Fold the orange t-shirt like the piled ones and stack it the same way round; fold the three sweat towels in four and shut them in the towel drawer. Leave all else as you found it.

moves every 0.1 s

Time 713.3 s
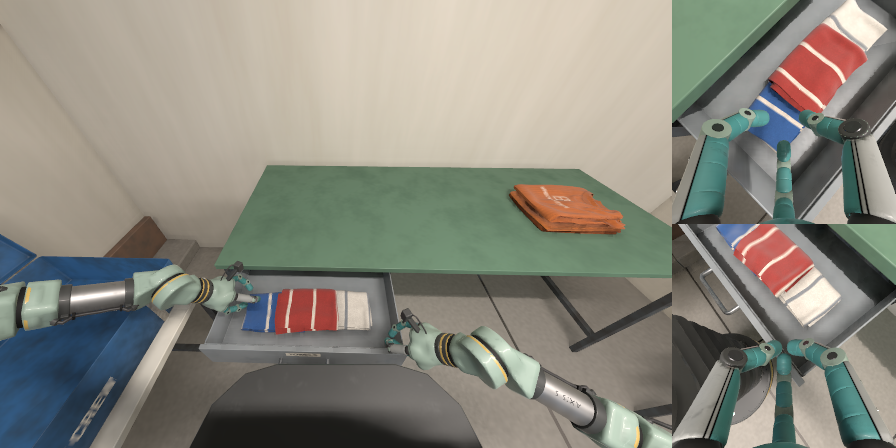C542 R537655308450576541584532543006t500489647i510506647m491505647e624612246 L433657341542583537588472463040t500528647i524486646m476486646e366569277 E500542

R510508481504506503500t500505500i495497500m505497500e458544419
R512513476505508504500t500505500i495497500m504497500e460531416
R512519473506509505500t500502499i498499499m503498498e467515420
R512523473506509505500t500512494i485492491m516491490e475503429
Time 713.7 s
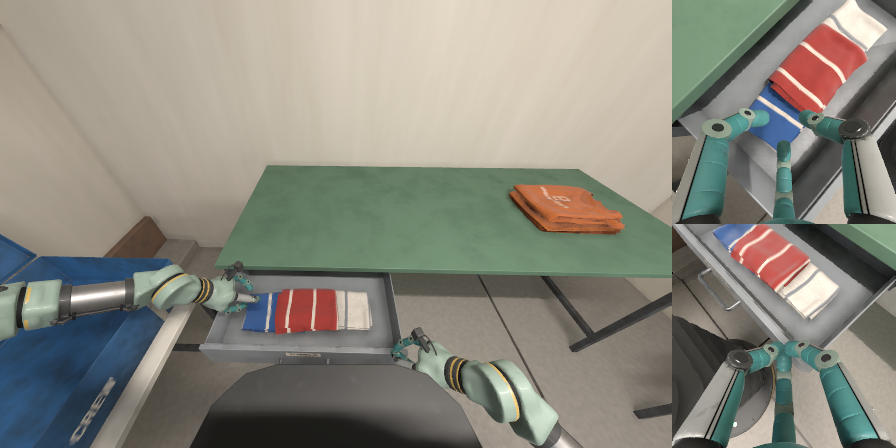C542 R540659302449571548586535538000t500492647i507504647m494504648e612623219 L433657341542583537588472463040t500528647i524486646m476486646e366569278 E500542

R509524478507509506500t500523485i472484477m529483476e479498441
R506525483507509506500t500532476i463479463m538478461
R504525490506508505500t500532475i463479461m538478459
R501526495505507504500
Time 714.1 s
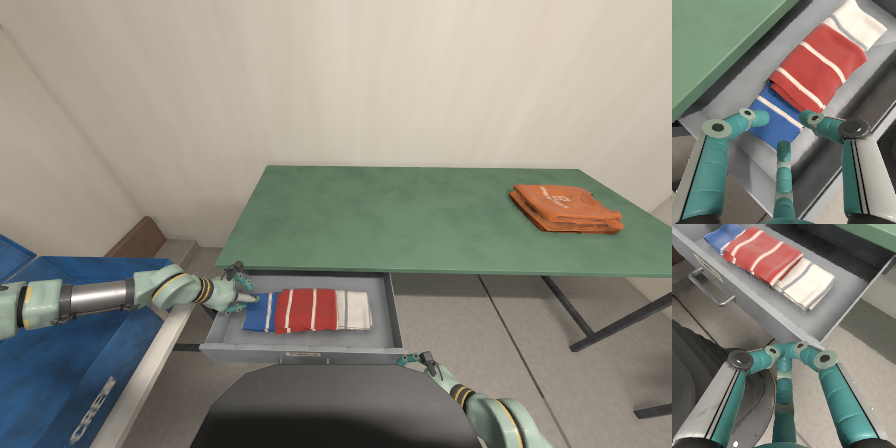C542 R542667297450565558587538533000t500495646i505503646m496504647e606623202 L433657341542583537588472463040t500528647i524486646m476486646e366569278 E500542

R500527499504505503500e479507485
R498529501503504503500e476510489
R498530502503504503500e477511493
R498529503503504502500
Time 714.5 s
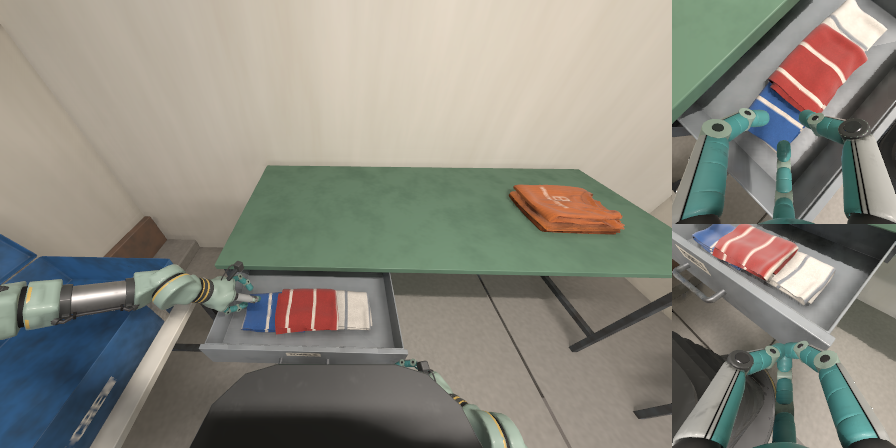C542 R542677298451561563587540530000t500495646i505503646m496504647e599625198 L433657341542583537588472463040t500528647i524486646m476486646e367569278 E500542

R498526503503504502500
R499521502503504502500
R499514501
R500507500501502501500
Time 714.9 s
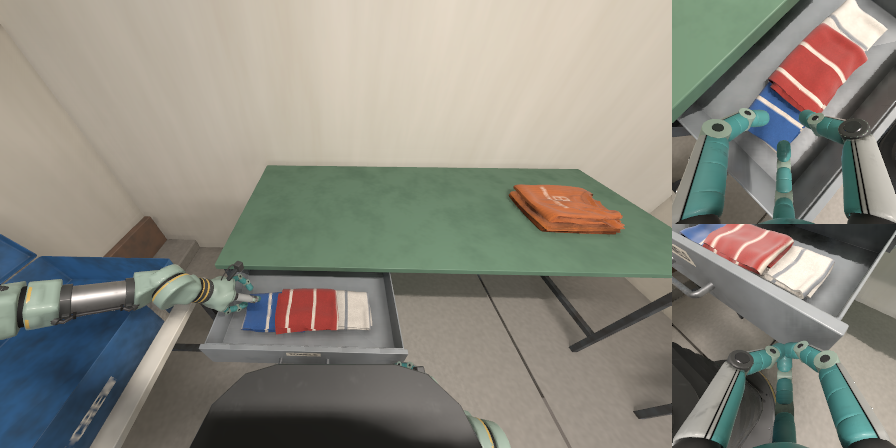C542 R541684299452558566587541527000t500495646i505503646m496504647e595628198 L433657341542583537588472463040t500528647i524486646m476486646e367569278 E500542

hold
hold
hold
R501499501
R500499504
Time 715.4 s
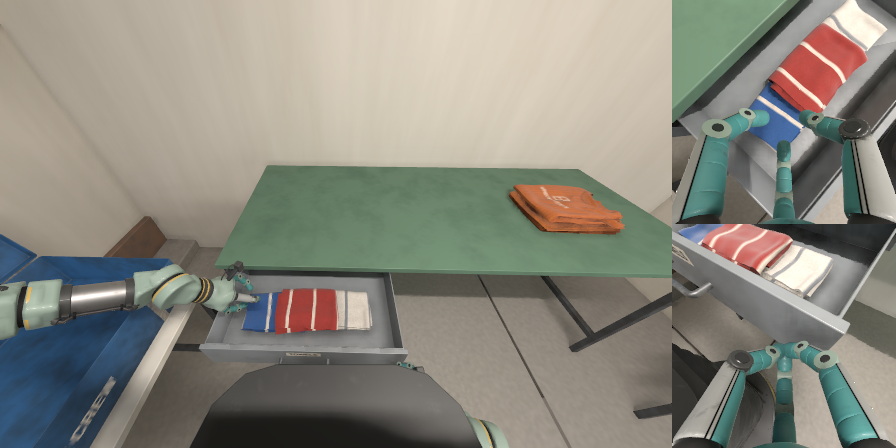C542 R541684299452558566587541527000t500495646i505503646m496504647e594628198 L433657341542583537588472463040t500528647i524486646m476486646e367569278 E500542

R500499507
R500499509
R501499511
R501499512
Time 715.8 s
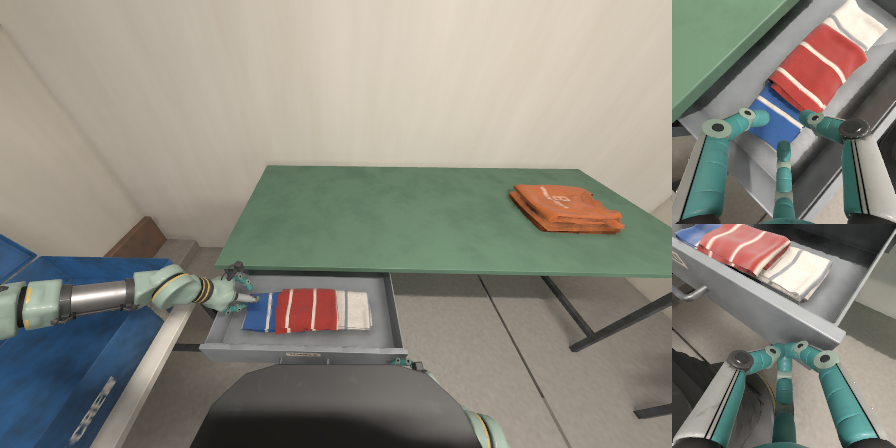C542 R541684302452558566587541527000t500495646i505503646m495504647e594629200 L433657341542583537588472463040t500528647i524486646m476486646e367569278 E500542

R501499515
R501499519
R501499523
R501499526i464479462
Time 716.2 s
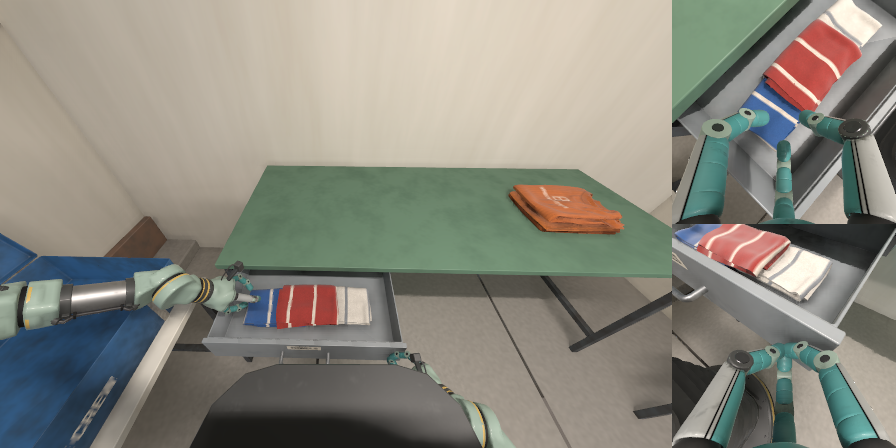C542 R541684307453558567587541527000t500495646i505503646m495503647e593631205 L433657341542583537588472463040t500528647i524486646m476486646e367570278 E500542

R501499530
R501499532
R501499535
R501499537
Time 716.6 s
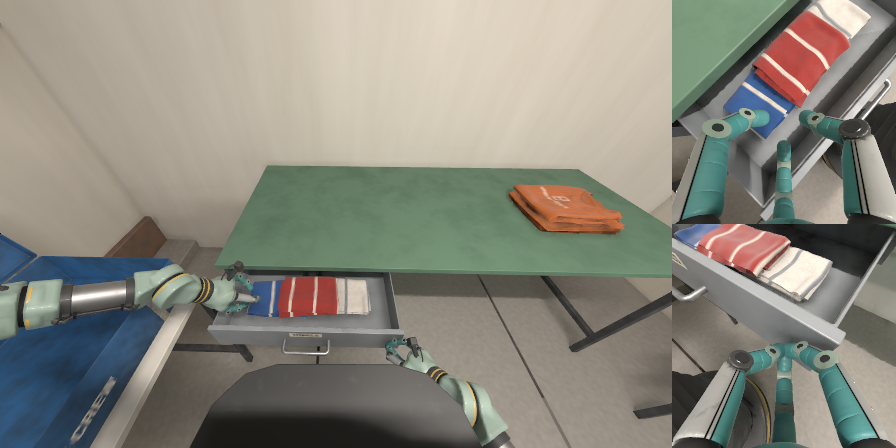C542 R541684316453558567587541527000t500495646i505503646m495503647e593634213 L433657341542583537588472463040t500528647i524486646m476486646e367569278 E500542

R501499539
R501498541
R501498541
R501498542
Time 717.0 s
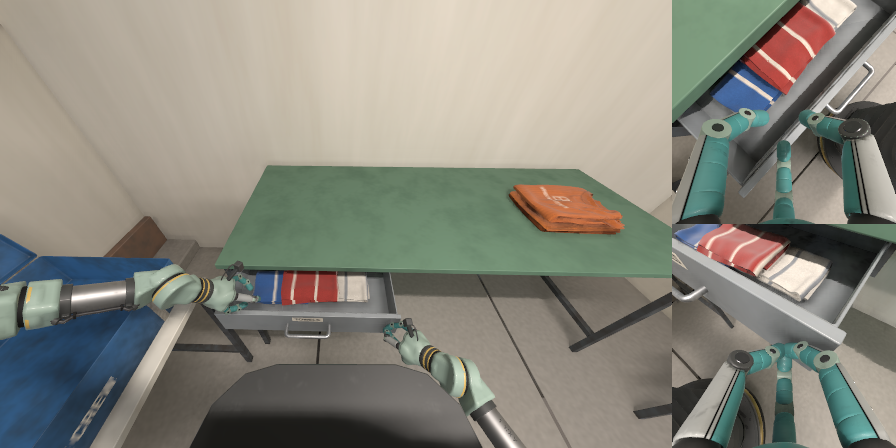C542 R542684329453558567587541527000t500495646i505503646m495503647e593637225 L433657341542583537588472463040t500528647i524486646m476486646e367569278 E500542

R501498541
R501498541
R501498539
R501498538
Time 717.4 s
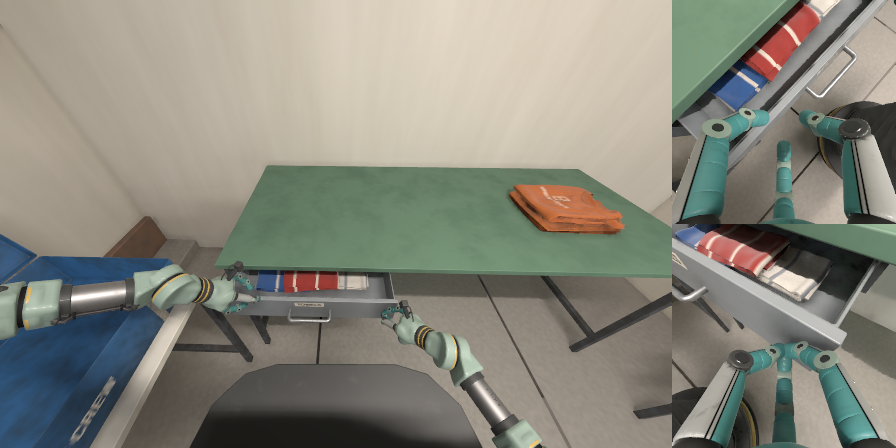C542 R542684342453558567587541527000t500495646i505503646m495503647e592638237 L433657341542583537588472463040t500528647i524486646m476486646e366569278 E500542

R501498536
R501498533
R501498530
R501498526
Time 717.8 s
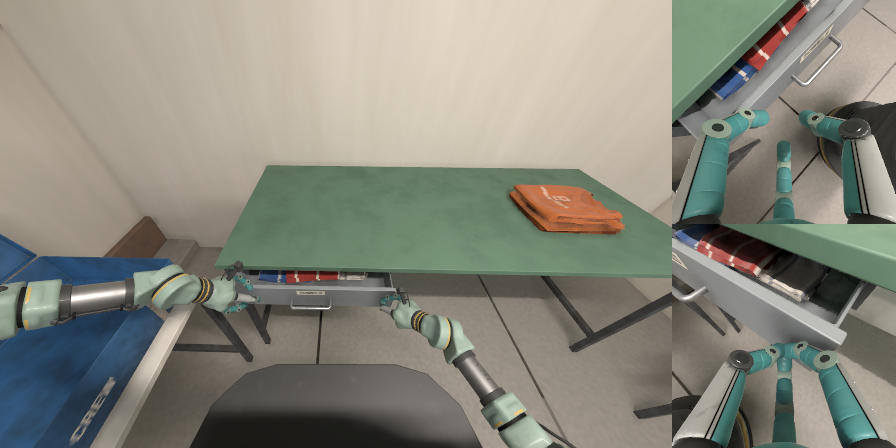C542 R542684352453558567587541527000t500495646i505503646m495503647e591637247 L433657341542583537588472463040t500528647i524486646m476486646e366569277 E500542

R501498523
R501498521
R501498520e493498520
R501498519
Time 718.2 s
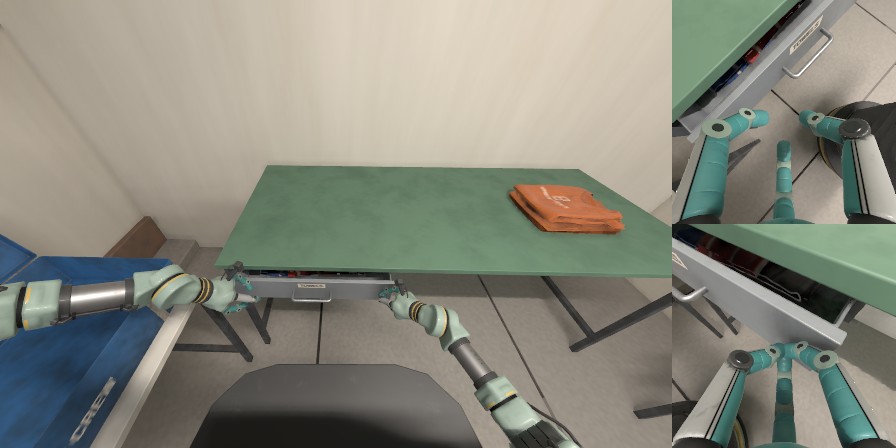C542 R542684359453558567587541527000t500495646i505503646m495503647e590636253 L433657341542583537588472463040t500528647i524486646m476486646e366569277 E500542

R501498518
R501498516
R501498515
R501498513
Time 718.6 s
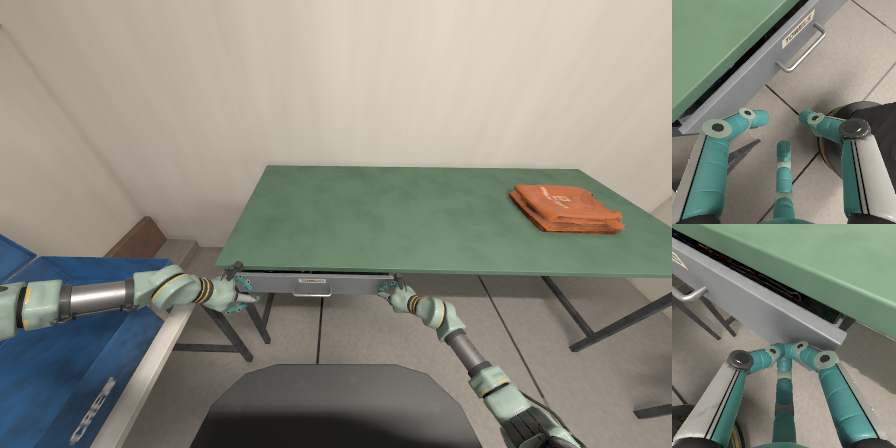C542 R542684364453558567587541527000t500495646i505503646m495503647e588636258 L433657341542583537588472463040t500528647i524486646m476486646e366569277 E500542

R501498511
R501498509
hold
hold
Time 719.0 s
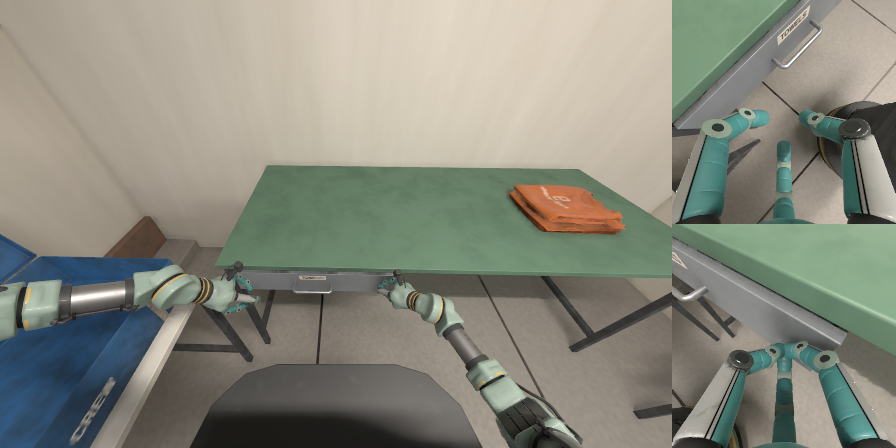C542 R543684367453558566587541527000t500495646i505503646m495503647e588635261 L433657341542583537588472463040t500528647i524486646m476486646e366569277 E500542

R500498502
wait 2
R501498503
R501498505
R501498507
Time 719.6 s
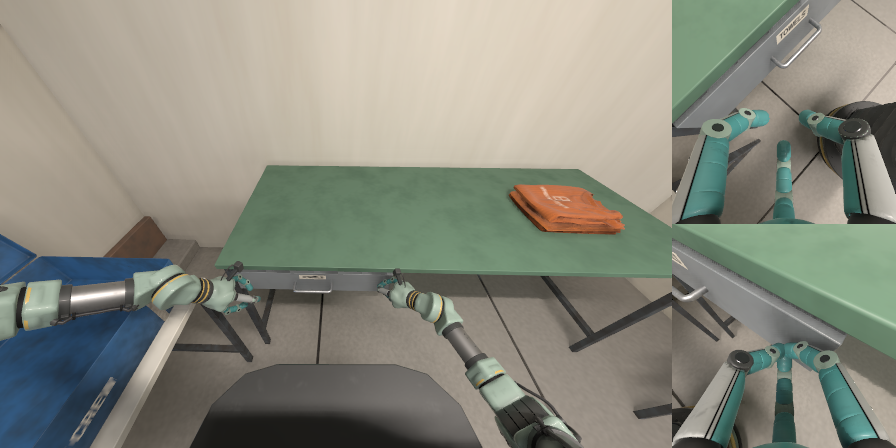C542 R542684368453558566587541527000t500495646i505503646m495503647e587635262 L433657341542583537588472463040t500528647i524486646m476486646e366569277 E500542

R501498508
R500498508
R500498508
R500498507
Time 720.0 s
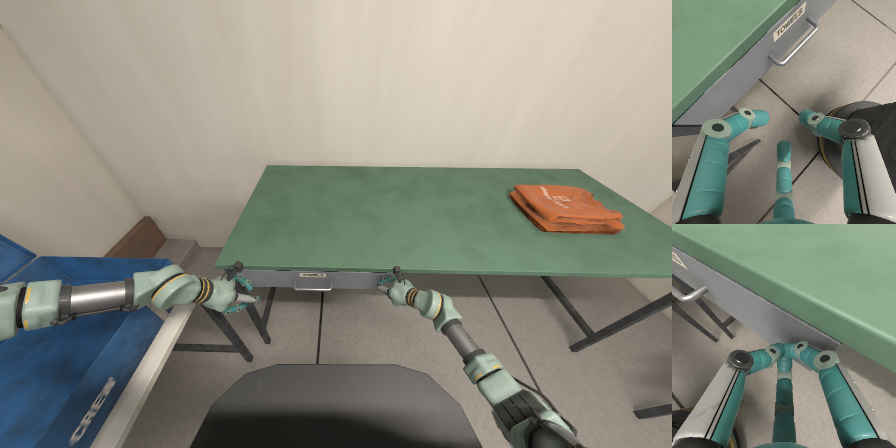C542 R542684370453558567587541527000t500495646i505503646m495503647e587634264 L433657341542583537588472463040t500528647i524486646m476486646e366569277 E500542

R501498506
hold
hold
hold
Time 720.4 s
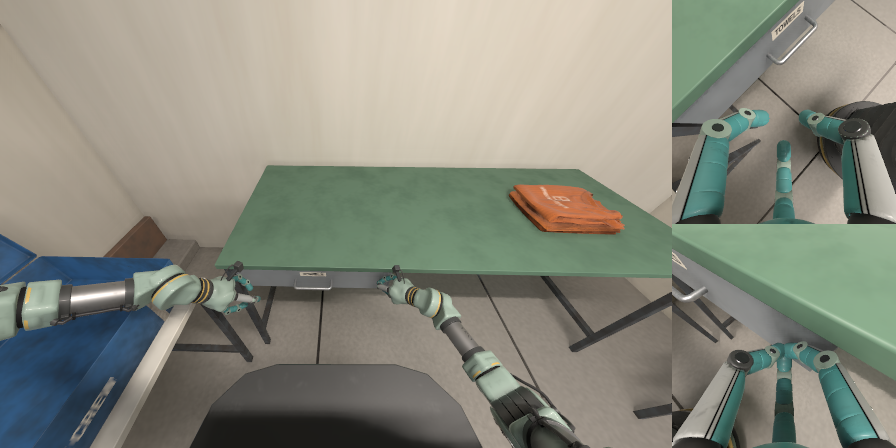C542 R543684371453558567587541527000t500495646i505503646m495503647e586634265 L433657341542583537588472463040t500528647i524486646m476486646e367569278 E500542

hold
R501496496500499500500t500527479i467481467m535479465 Lt500509500i508496500m492496500
R502495489500498499500t500513490i482489484m519488483 Lt500510500i509495500m491495500
R503493481499498499500t500494499i502501498m498501497
R503493474498498499500t500488501i510506501m489506500
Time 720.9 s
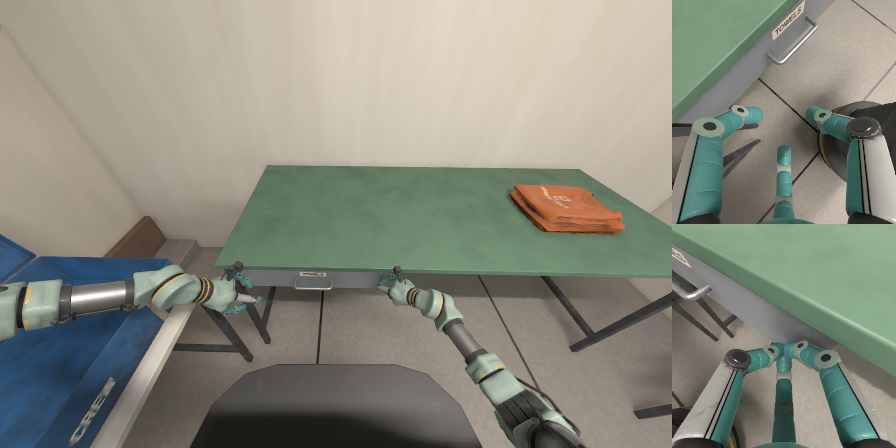C542 R543683368452558566587540528000t500492645i506503645m494503646e588634262 L433657341542583537588472463058t500537647i532482646m469482646e367569277 E500542

R504491471498498499500
R505490471498498499500t500495501i506504501m494503501 Lt500504500i504498500m496498500
R505489473498497498500t500491500i509505500m491505500 L501498498t500512500i511494500m489494500
R506488475498497498500t500484500i514508500m486508500 L502498498t500520500i517490500m483490500
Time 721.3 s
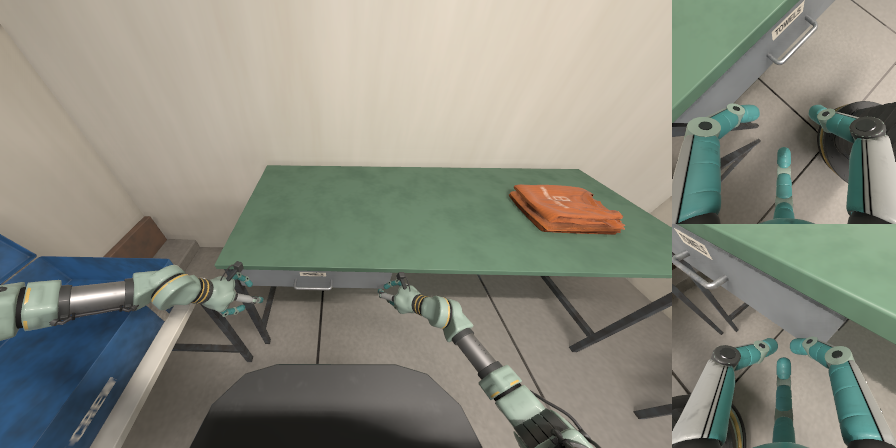C542 R544681359452560563587540529020t500482646i515509646m485509646e594634256 L433657341542583537588472463069t500543647i537479646m464479646e366569277 E500542

R506486476497497498500t500477500i520512500m480512500 L503496496t500524500i521487500m478487500
R507483475497497498500t500475500i523513500m477513500e517494486 L504495495500501499500t500526500i523487500m477487500
R508480475497497498500t500475500i524514500m476514500e518493487 L505493493t500524500i522487500m478487500
R508478475497496497500t500474500i524514500m476514500 L506491492t500515499
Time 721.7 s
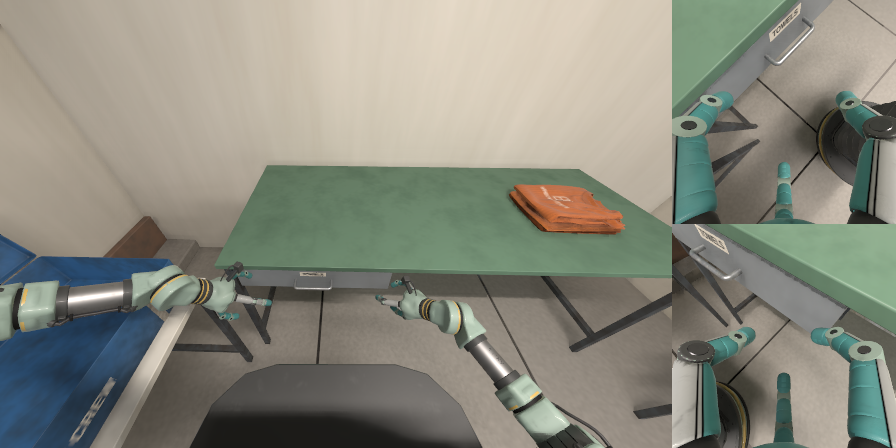C542 R546676351451564560587538530079t500451647i541524647m459523647e600632250 L434656339543583537588471462135t500576647i565463647m435463647e366569276 E500542

R509477475497496497500t500475500i524514500m476514500 L507490490
R509476475497497497500t500477500i523513499m478513499 L508489489501500500500
R509475475497497498500t500486500 L508489489501501500500
R509474476497497498500t500492499i507504499 L508489488
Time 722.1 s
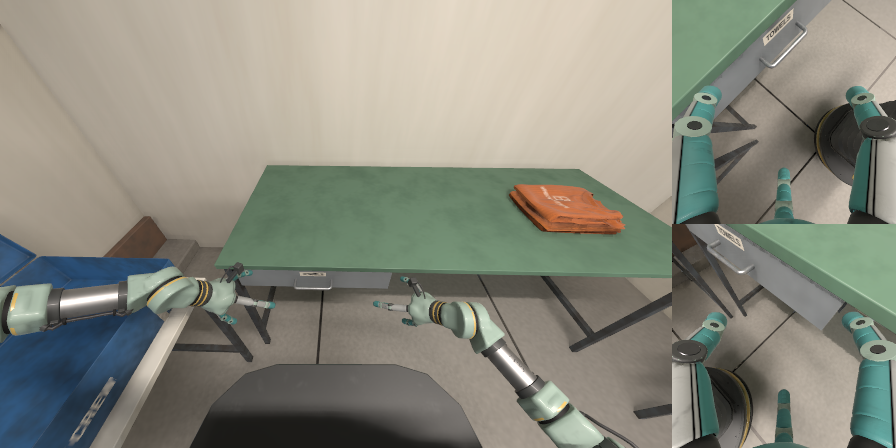C542 R549669343451567556587536532142t500421647i570540647m431540646e607628246 L436653337543582537588472461142t500582646i572459647m429459647e365569275 E500542

R510474477497497498500t500496499m498501500 L508488488501501499500
R510474477497497497500t500498499 L508488488
R509475479497497497500 L508488488
R508475480497496497500t500501500 L508489488
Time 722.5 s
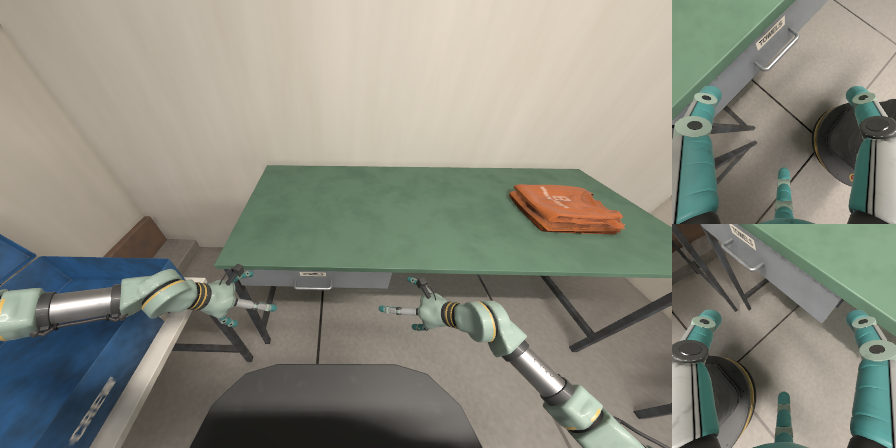C542 R552660336452571552587535534142t500418646i571541646m429541646e615622244 L439649333544582537587471461142t500582646i572459647m429459647e364568273 E500542

R508477481497496498500 L508489489
R508478482497496498500 L508490489500501499500
R508480484497497498500 L507490490
R506482486497497497500e512486501 L506491491
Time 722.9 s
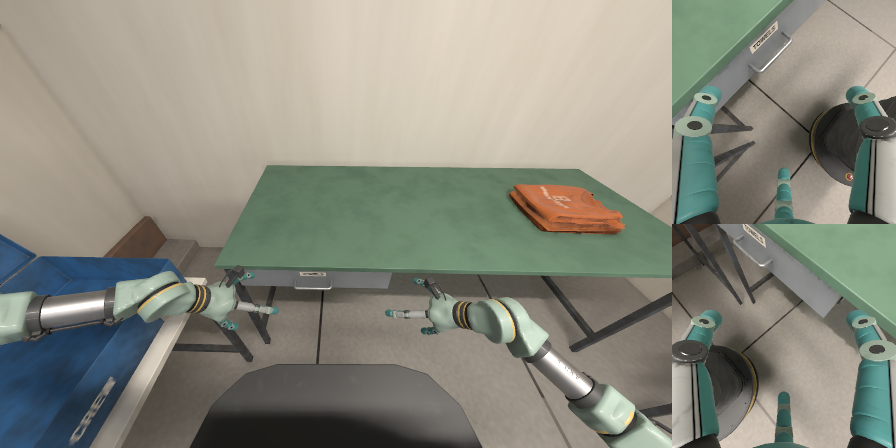C542 R555654331452573548587534536142t500418646i571541646m429541646e621615243 L441646330545581537587471460142t500582646i572459647m429459647e363568271 E500542

R505485488497497497500 L505492493501501500500
R504487490497497497500 L504494494
R503492493
hold
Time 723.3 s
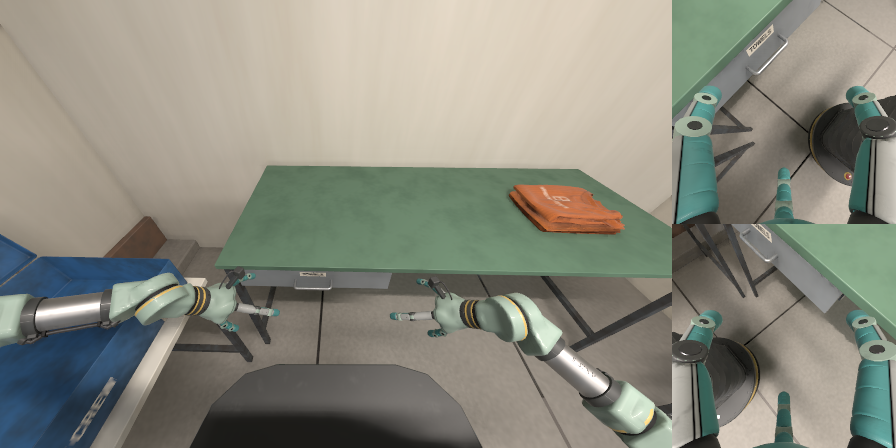C542 R556650327453577544587532538142t500418646i571541646m429541646e624612244 L442645328545581537587471459142t500582646i572459647m429459647e363567270 E500542

hold
R500498499
hold
hold
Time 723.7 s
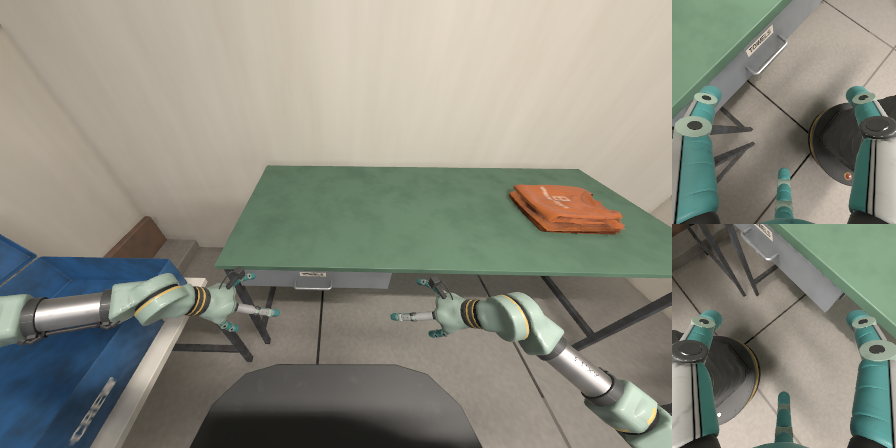C542 R556650327453577543587532538142t500418646i571541646m429541646e625612244 L442645328545581537586471459142t500582646i572459647m429459647e362567270 E500542

hold
hold
hold
hold
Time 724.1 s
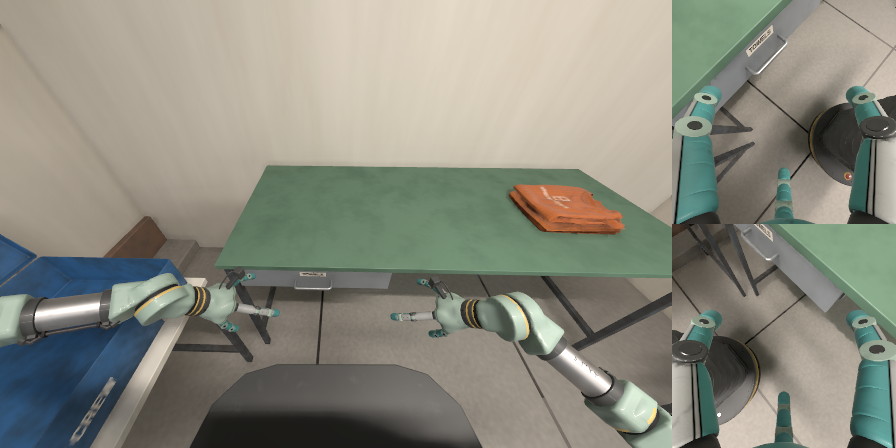C542 R556650327453577543587532538142t500418646i571541646m429541646e625611244 L442645328545581537586471459142t500582646i572459647m429459647e362567270 E500542

done
